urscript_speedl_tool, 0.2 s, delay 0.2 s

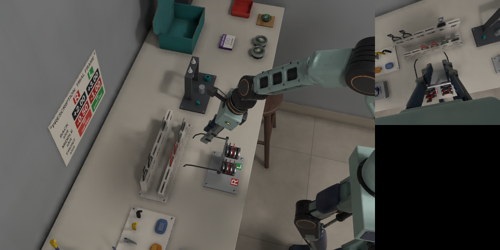R 70 1071 758, -40 91 10, 27 1 96, 33. Camera 1247, 0 80 59, 100 0 0

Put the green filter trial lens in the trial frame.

speedl(in_tool([0.118, 0.083, 0.144, 0.00, 0.00, 0.00]), a=5)
rq_move(194)
